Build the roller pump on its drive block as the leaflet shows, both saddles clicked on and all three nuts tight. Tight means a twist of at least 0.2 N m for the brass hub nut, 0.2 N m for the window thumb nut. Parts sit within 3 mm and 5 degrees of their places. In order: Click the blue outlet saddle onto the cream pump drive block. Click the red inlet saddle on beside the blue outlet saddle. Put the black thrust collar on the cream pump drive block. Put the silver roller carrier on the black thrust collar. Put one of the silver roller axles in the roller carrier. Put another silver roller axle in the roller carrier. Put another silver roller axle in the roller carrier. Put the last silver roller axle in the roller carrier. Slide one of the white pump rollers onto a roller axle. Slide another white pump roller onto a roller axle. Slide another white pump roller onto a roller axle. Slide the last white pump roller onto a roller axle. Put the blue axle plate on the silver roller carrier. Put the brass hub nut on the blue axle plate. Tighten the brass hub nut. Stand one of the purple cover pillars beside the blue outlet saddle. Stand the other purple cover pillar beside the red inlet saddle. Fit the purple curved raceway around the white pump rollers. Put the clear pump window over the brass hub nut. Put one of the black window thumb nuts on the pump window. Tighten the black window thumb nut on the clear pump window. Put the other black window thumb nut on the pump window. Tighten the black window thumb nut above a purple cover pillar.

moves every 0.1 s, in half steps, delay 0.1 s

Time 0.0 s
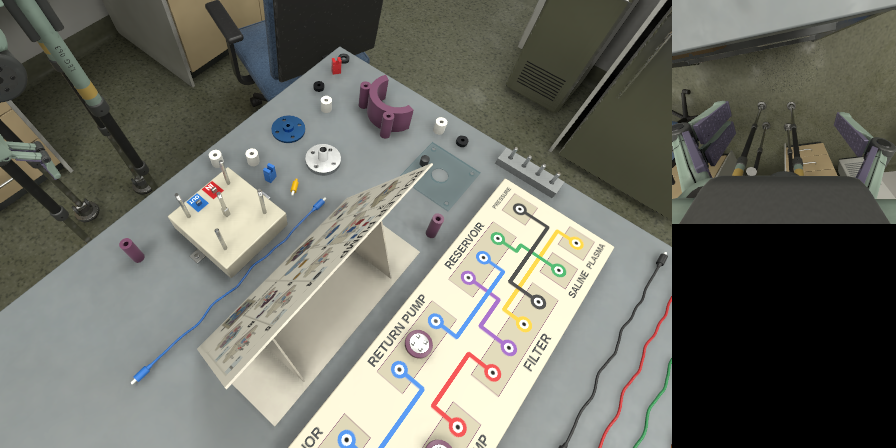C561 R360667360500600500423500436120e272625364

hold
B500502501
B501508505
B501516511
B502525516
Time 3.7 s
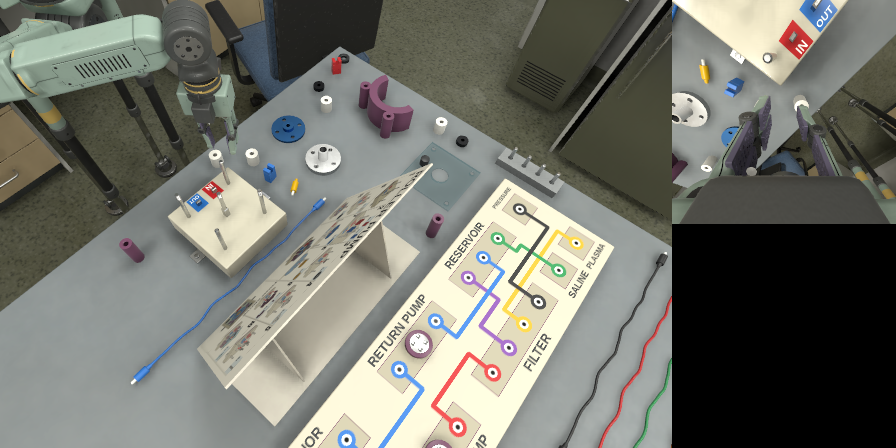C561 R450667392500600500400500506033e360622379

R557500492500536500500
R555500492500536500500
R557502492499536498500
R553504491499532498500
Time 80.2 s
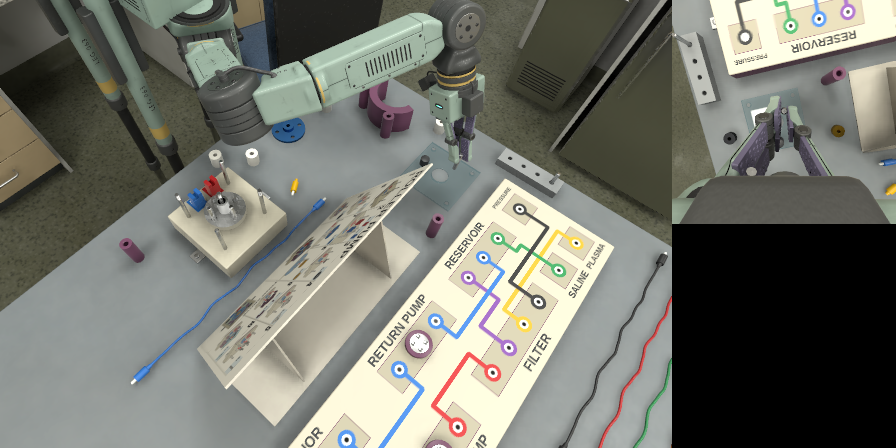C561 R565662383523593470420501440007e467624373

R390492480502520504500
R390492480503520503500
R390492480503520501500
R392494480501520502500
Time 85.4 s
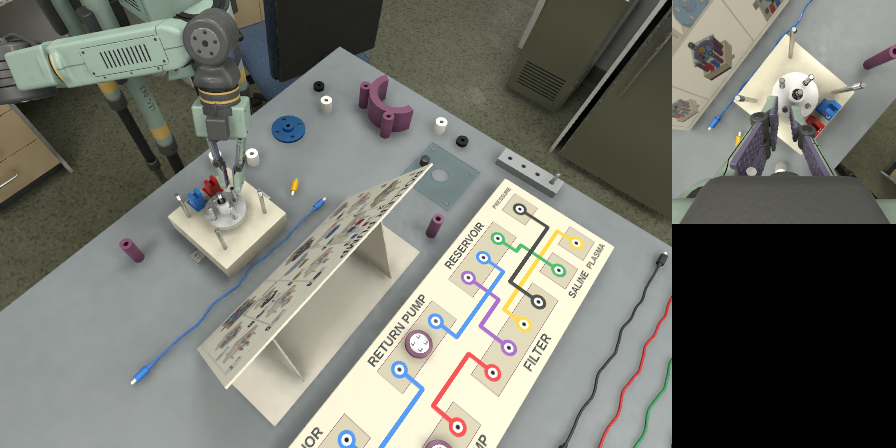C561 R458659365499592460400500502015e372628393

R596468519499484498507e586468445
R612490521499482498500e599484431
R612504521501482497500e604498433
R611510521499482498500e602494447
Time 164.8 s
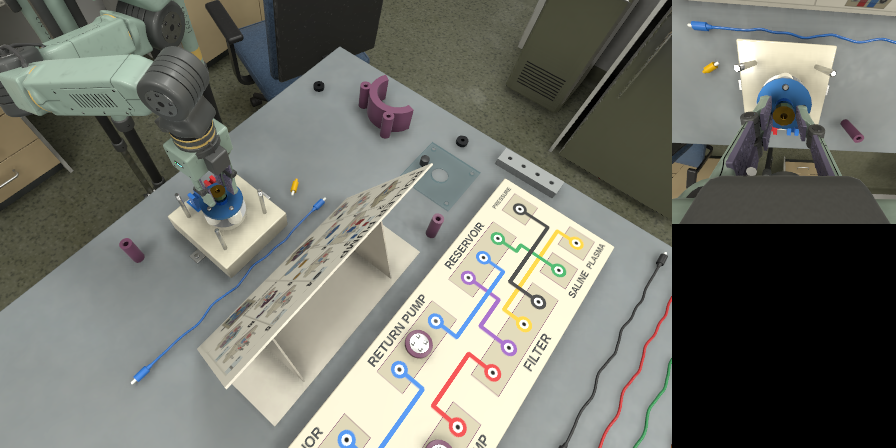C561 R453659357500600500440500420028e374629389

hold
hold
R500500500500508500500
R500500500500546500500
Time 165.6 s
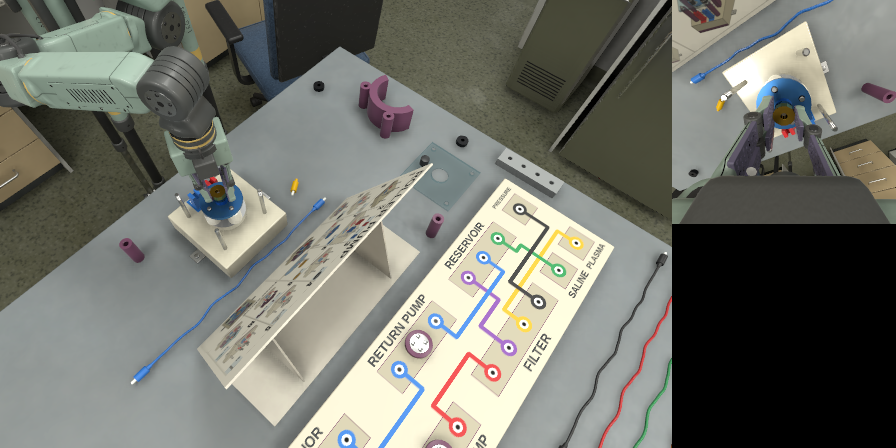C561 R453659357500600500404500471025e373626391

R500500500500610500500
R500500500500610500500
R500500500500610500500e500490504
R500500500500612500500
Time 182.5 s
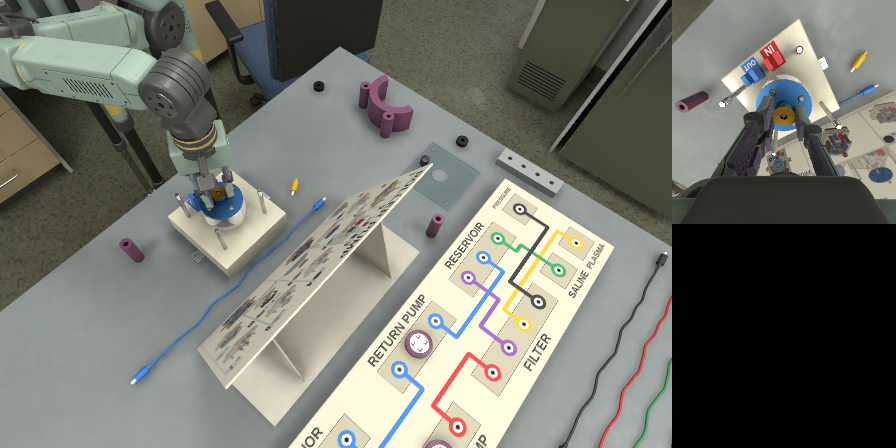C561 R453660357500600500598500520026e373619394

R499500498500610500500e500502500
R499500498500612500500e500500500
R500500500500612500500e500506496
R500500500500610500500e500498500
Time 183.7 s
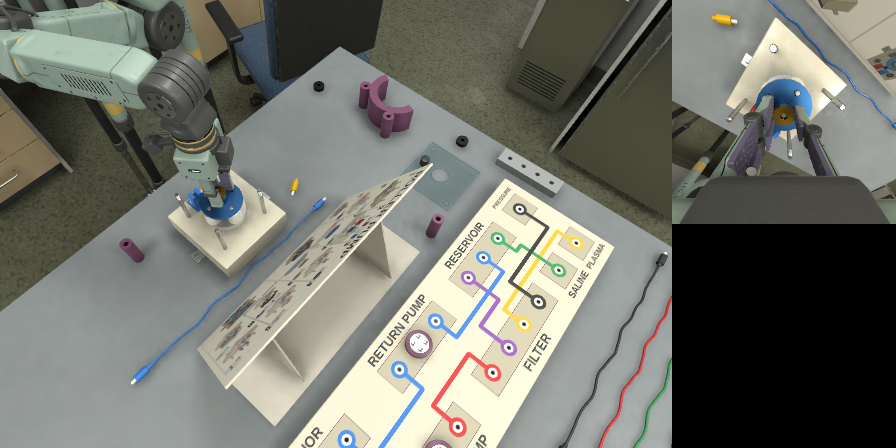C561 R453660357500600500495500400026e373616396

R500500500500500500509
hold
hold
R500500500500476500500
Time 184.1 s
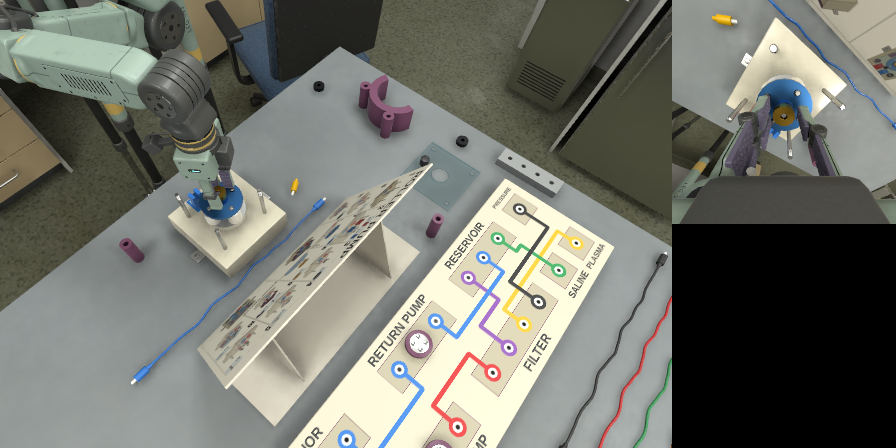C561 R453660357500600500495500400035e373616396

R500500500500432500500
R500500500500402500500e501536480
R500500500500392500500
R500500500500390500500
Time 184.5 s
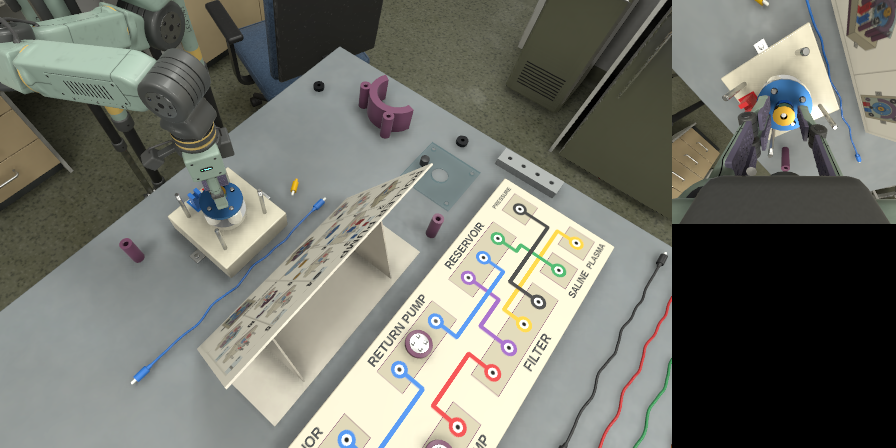C561 R453660357500600500546500411035e373620393

R500500500500392500500
R500500500500392500500
R500502500500388500500
R500500500500390500500e501506497
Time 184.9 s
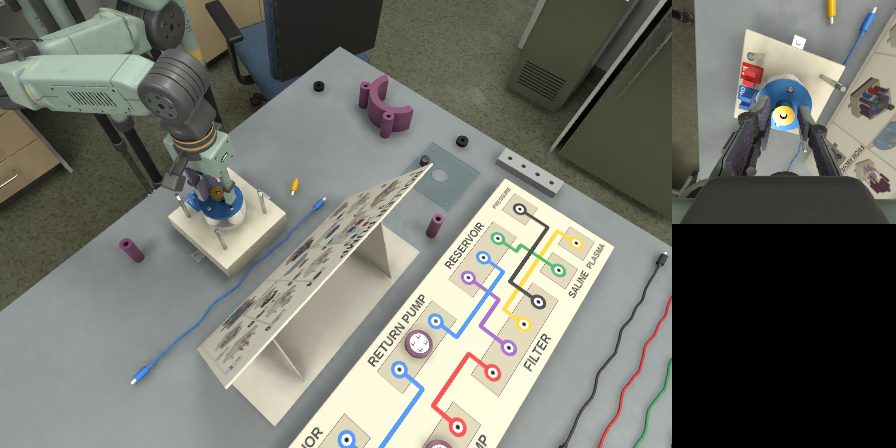C561 R453660357500600500596500471035e373627390

R500500500500390500500
R500500500498388501500e497496503
R500502500499388498500e497496503
R500500500500390500500
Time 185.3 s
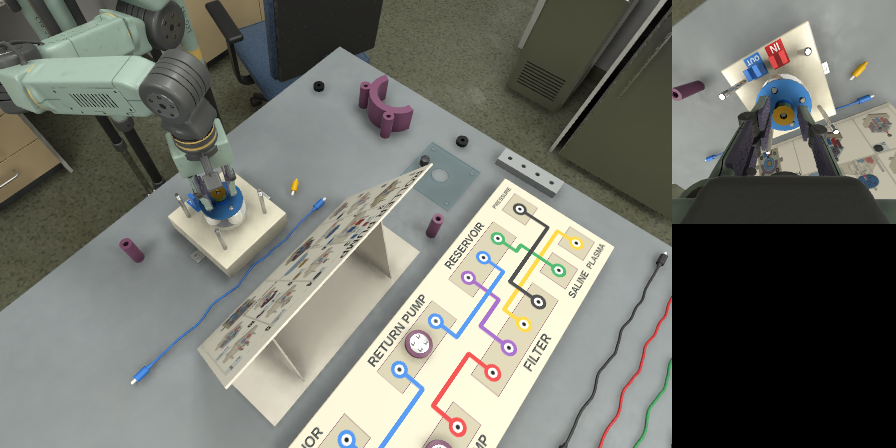C561 R453660357500600500587500550035e374628389

R500498500500388500500e499496503
R500500500500390500500
R498500501500388500500e498500501
R500500500500412500500e498488505
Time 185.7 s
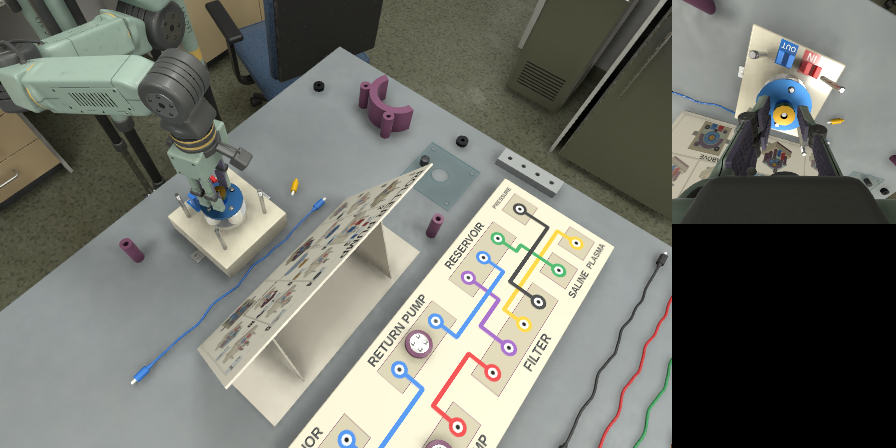C561 R453660357500600500524500597035e374628390

R500500500500456500500
hold
hold
R500500500500500500465
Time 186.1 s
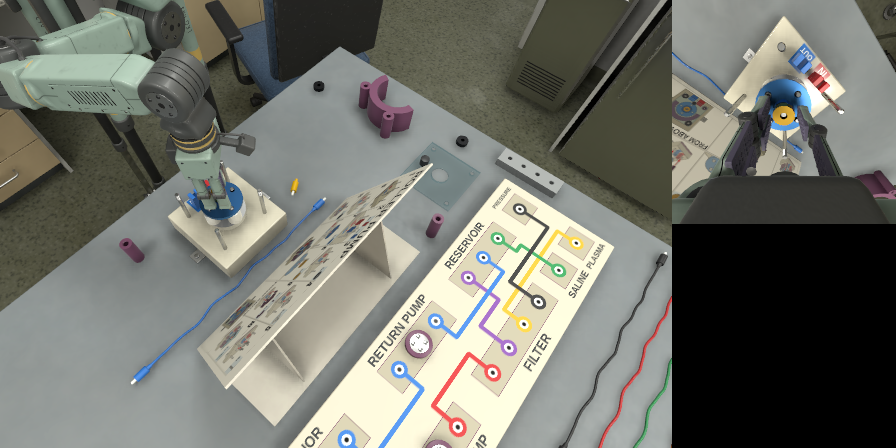C561 R453660357500600500495500600035e373627390

hold
hold
hold
hold
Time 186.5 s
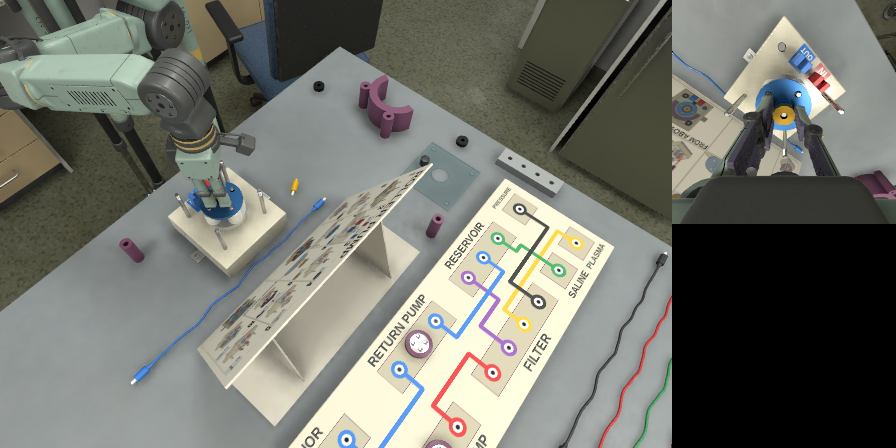C561 R453660357500600500495500600026e373627390

hold
hold
hold
R500500500500526500500
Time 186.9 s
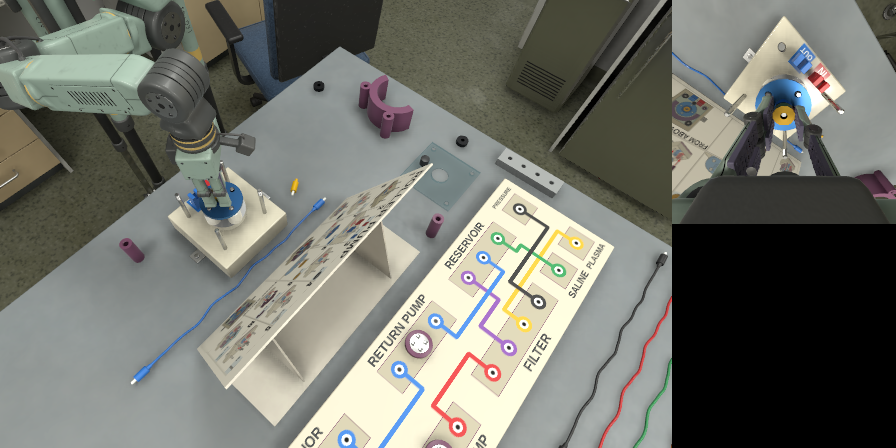C561 R453660357500600500495500600026e373627390

R500500500500568500500
R500500500500600500500
R500500500500608500500
R500500500500610500500
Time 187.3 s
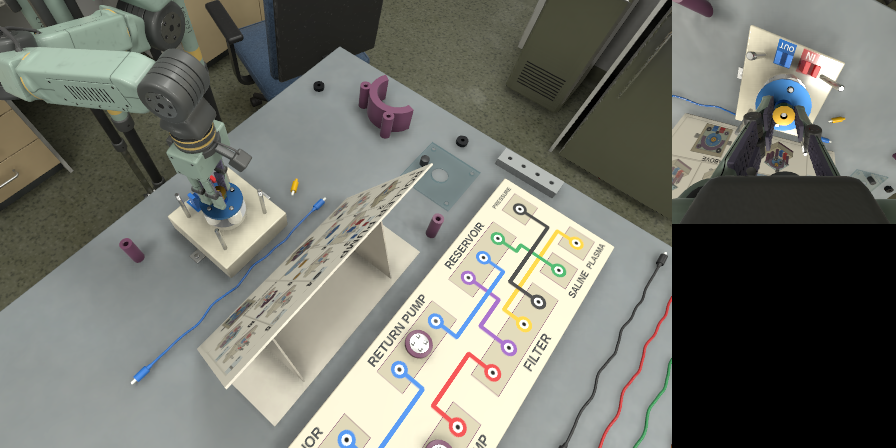C561 R453660357500600500546500589026e373623392

R500500500500610500500e500486506
R500500500500612500500e501494502
R500500500500614500500e501496502
R500500500500610500500e501498502
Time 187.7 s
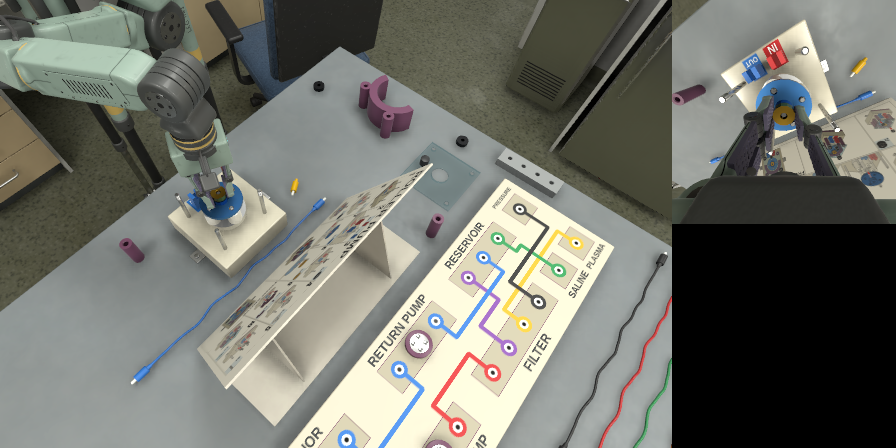C561 R453660357500600500596500527026e372619394

R500500500500612500500e502500499
R500500500500610500500e501502497
R500500500500612500500e501502497
R500500500500586500500e502510495
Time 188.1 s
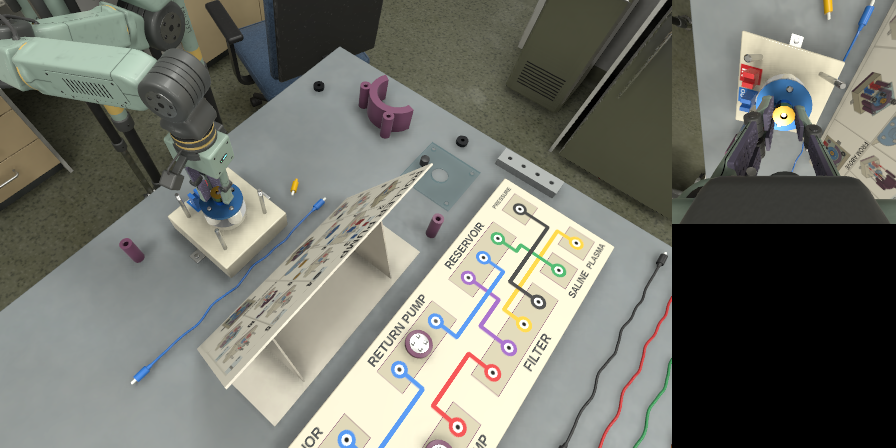C561 R453660357500600500586500448026e373619394

R500500500500544500500
hold
hold
R500500500502542499500
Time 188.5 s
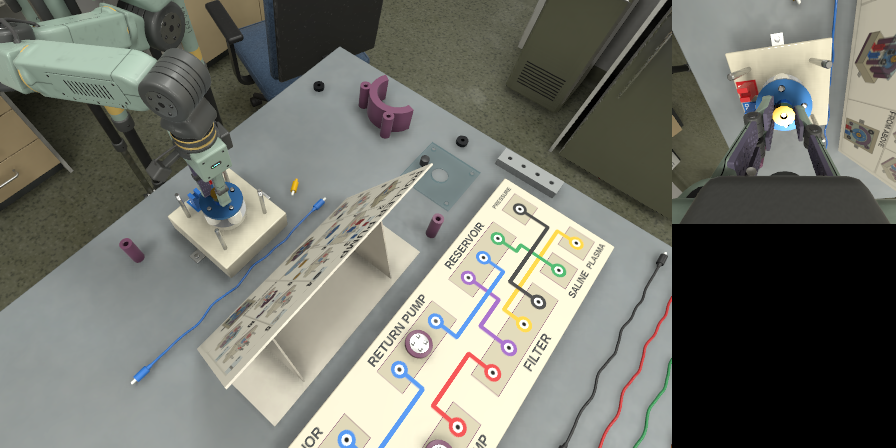C561 R453660357500600499567500426026e373620393

R500500500502574499500
R500500500500558500500
hold
hold
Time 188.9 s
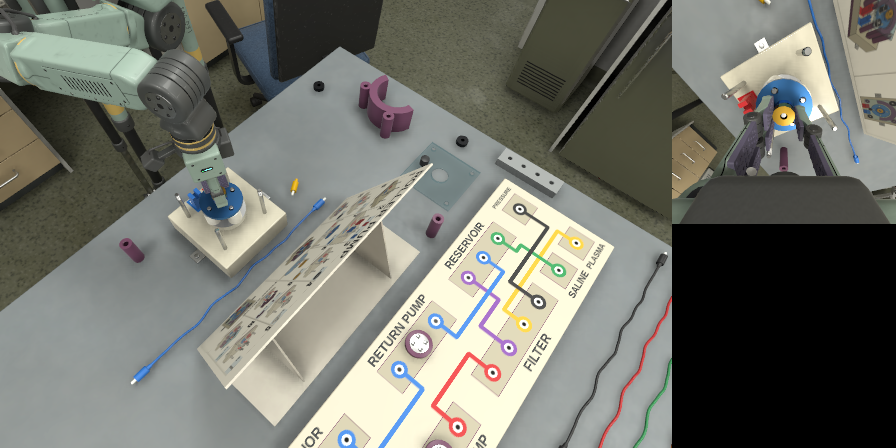C561 R453660357500600500537500407026e373617395

hold
R500498500500502500510
R500498500500502500508
hold
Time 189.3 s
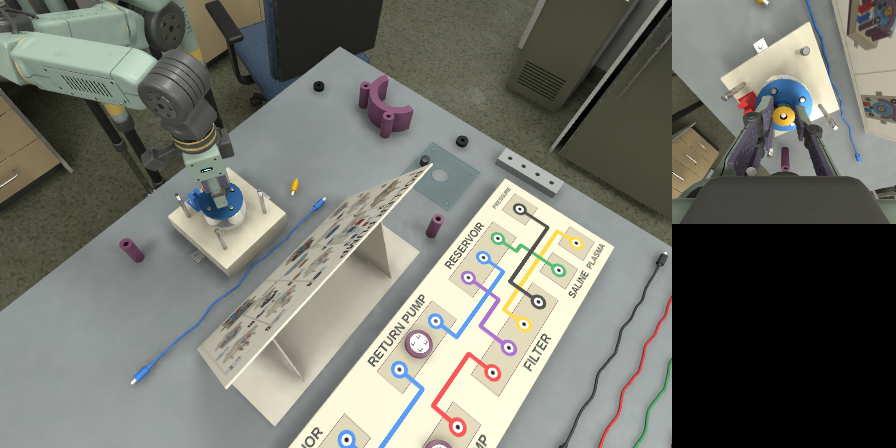C561 R453660357500600500536500407029e373617395

hold
hold
hold
R500484500
R496466500500498500500e504506494
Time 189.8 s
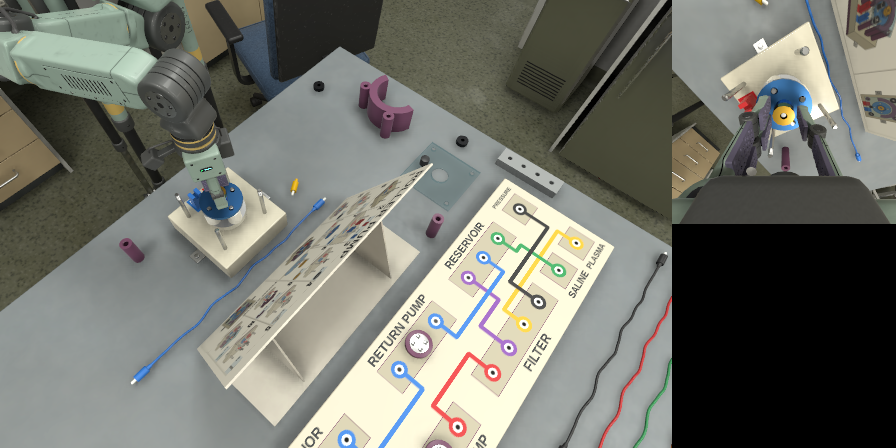C561 R453660357500600500536500407034e373617395

R476460490500488500500e494520490
R452466479500478500507e479520496
R434484471500470500500
R429500471500466500500
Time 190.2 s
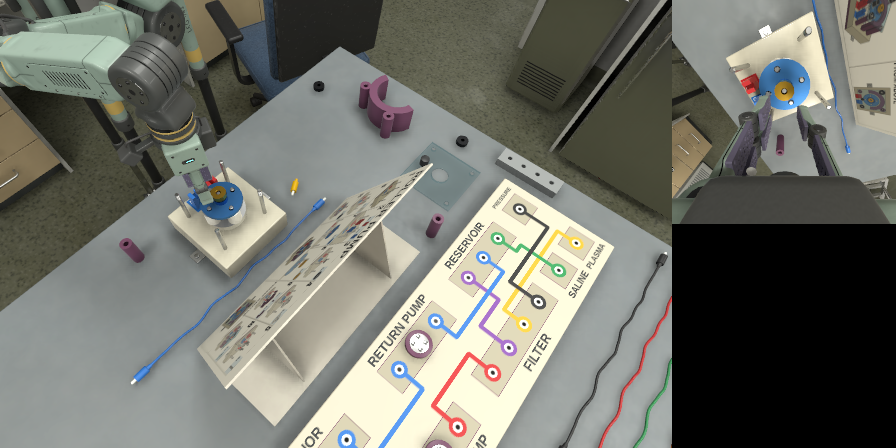C561 R446652354500600500546500411036e371619394

R423506467500464500500
R423508467500464500500
R423508467501464502500
R424510469501462502500
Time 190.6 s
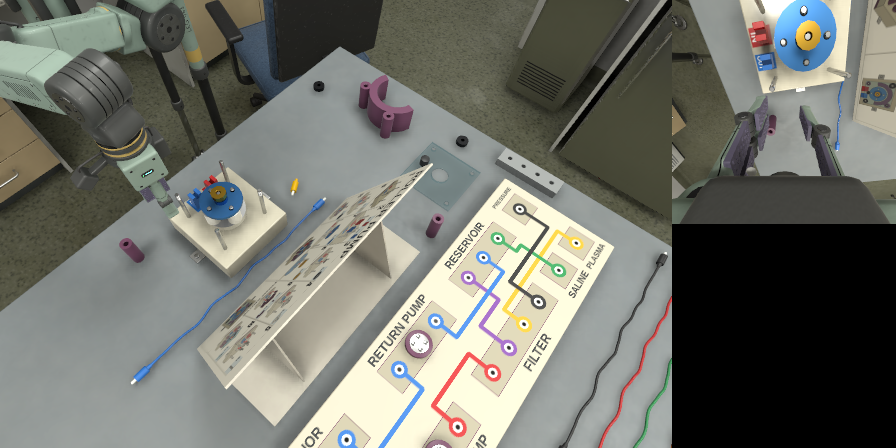C561 R430654348501600500567500426041e362624396

R424516469500462500500
R426526468498466501500e462506522
R437542472498472501500e463506522
R452550479498476501500
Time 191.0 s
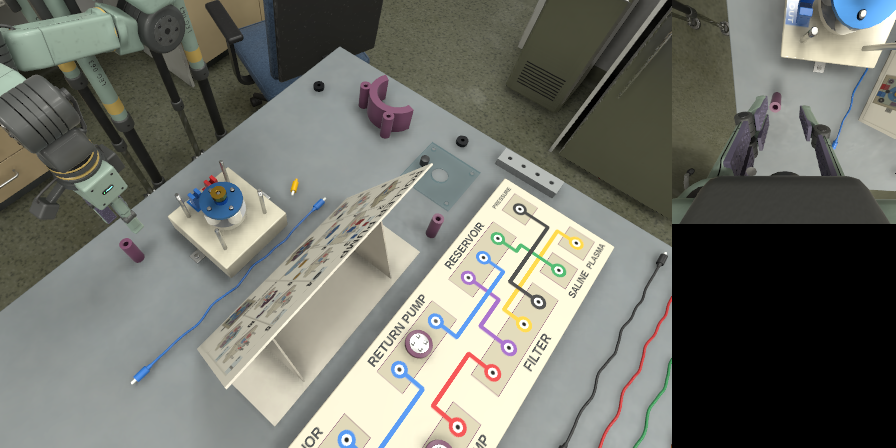C561 R414658341500600500584500446041e354627399

R471548488500486500500
R490532496500494500500
R498516501
hold
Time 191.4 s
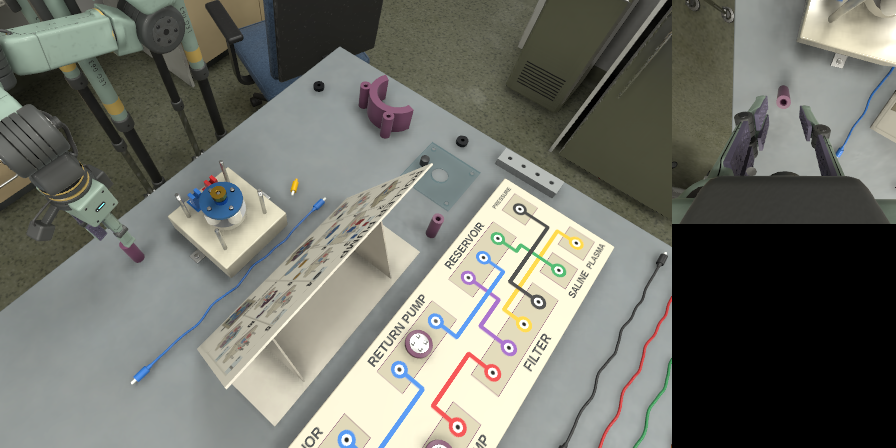C561 R409667339500600500589500454041e349631401

hold
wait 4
R502518499
R502540499501500502500
R500558500
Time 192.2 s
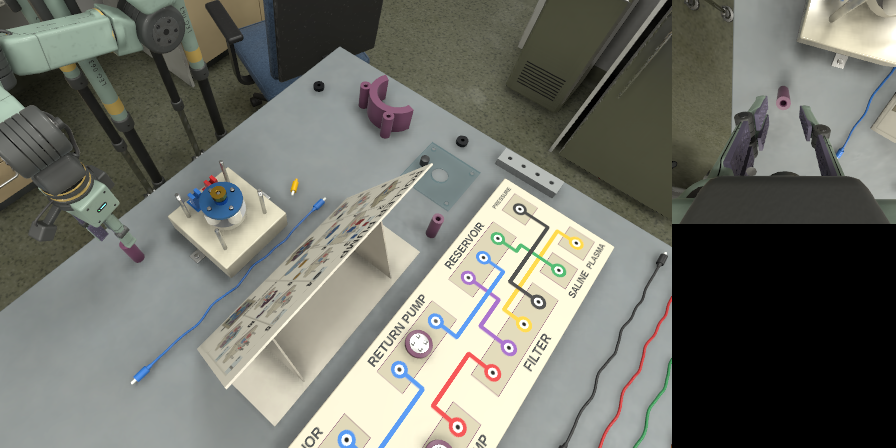C561 R409668339500600500589499454041e348632401

R498564501
R500552500
R500540500
R500520500
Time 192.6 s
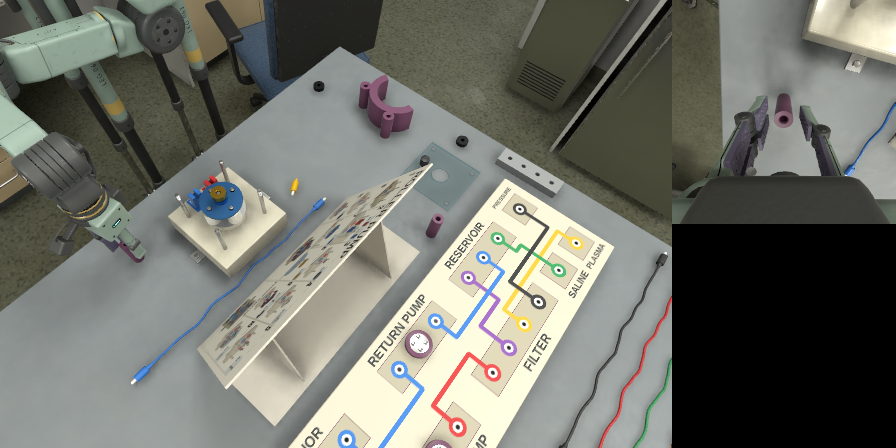C561 R409680339499600500589501454041e346638400

hold
hold
R500498500500500500460
hold
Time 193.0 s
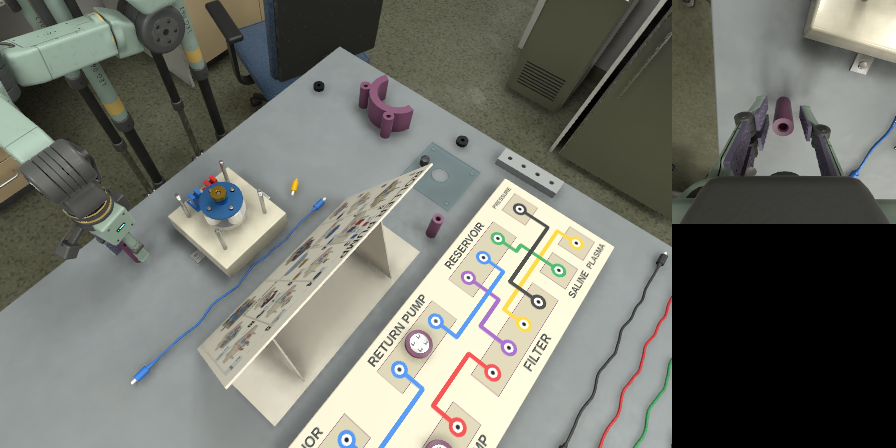C561 R409683339500600500589500454041e346639400

hold
hold
hold
hold
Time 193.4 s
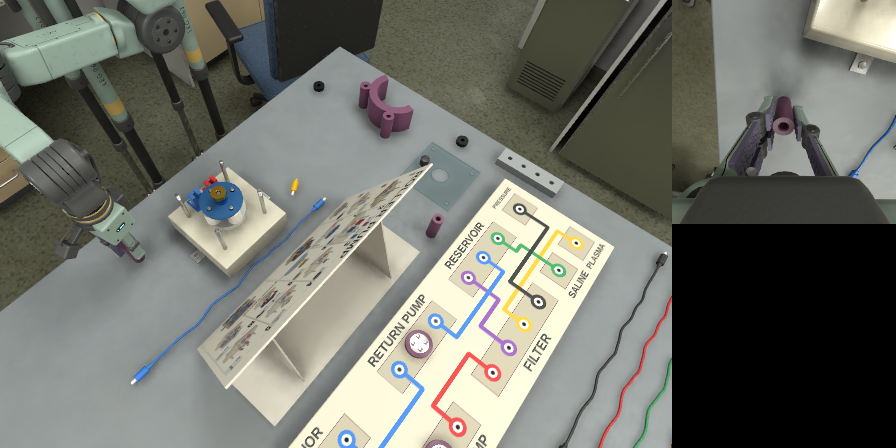C561 R409683339499600500589500454022e346639401

hold
hold
hold
hold
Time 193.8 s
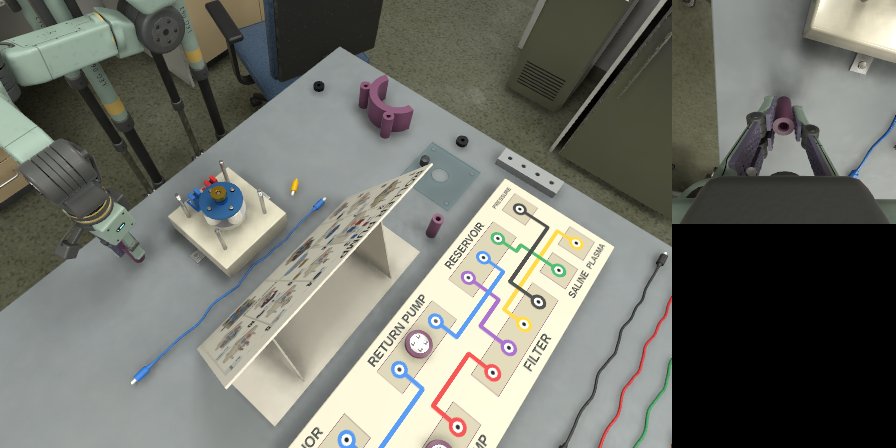C561 R409683339499600500589500454021e346639400

R500482500
R500458500
R505426502500498500500
R512406508500492500500
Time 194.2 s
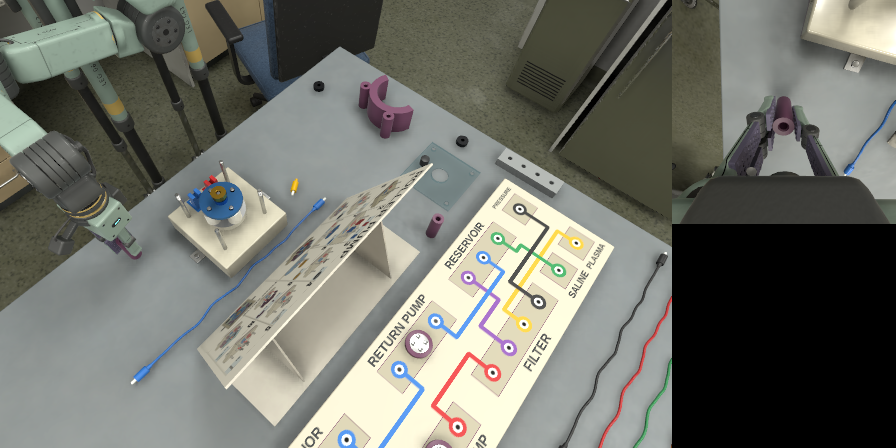C561 R409677339500600500589500454021e347637401

R527398519500482500500
R539404527500474500500
R551420533500468500500
R557440537501464502500
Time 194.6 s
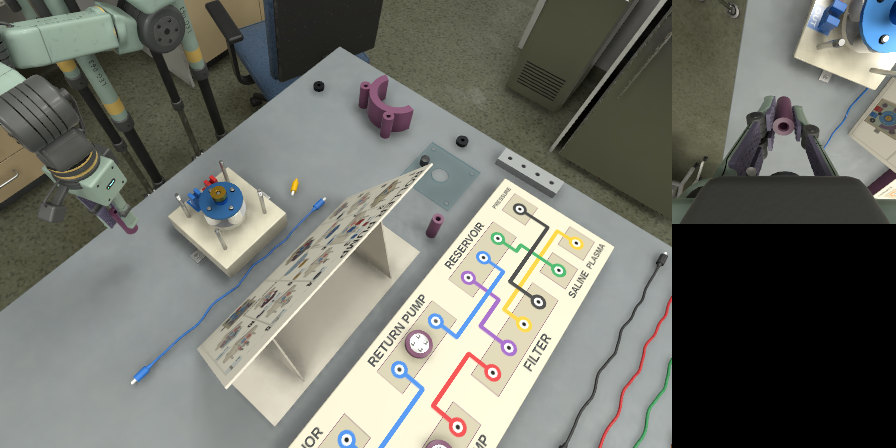C561 R416656343500600500595500468021e352627401

R560452540501462502500
R557460539500464500500e533490486
R554466536500466500500e531492487
R548476532502468499500
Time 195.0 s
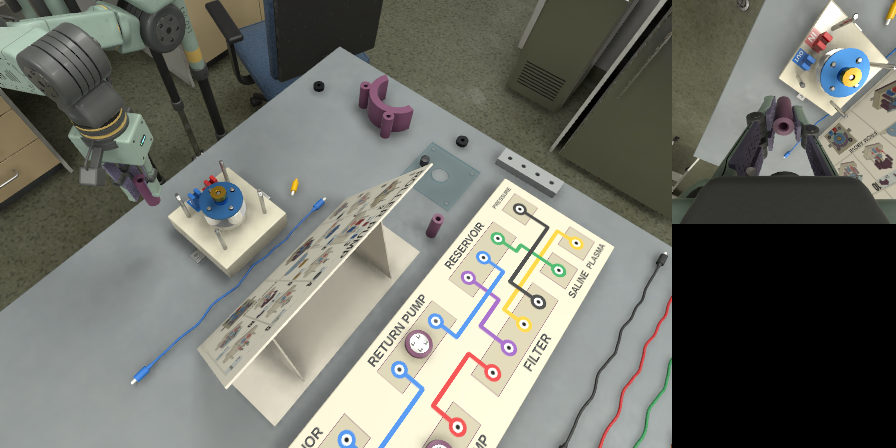C561 R428646351499600499600501494021e359622399

R535492522502478499500
R521506513500488500500
hold
hold
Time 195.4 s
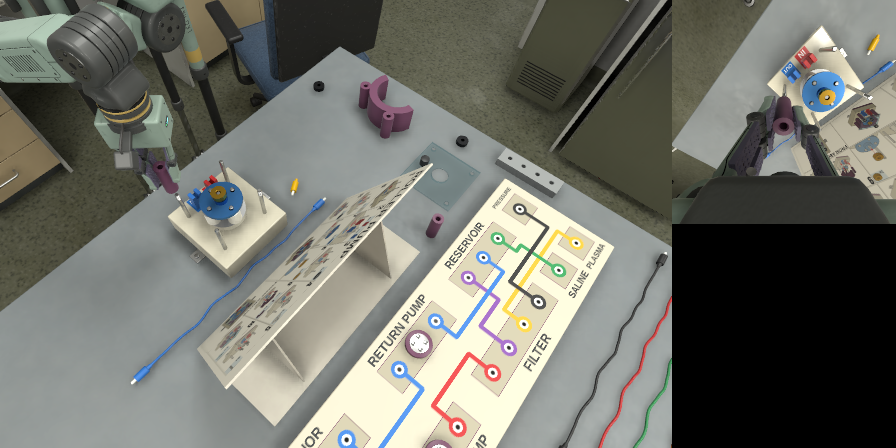C561 R434645356499600499600501508021e364621397

R500500500
hold
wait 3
R500514500
R500528500502498499500
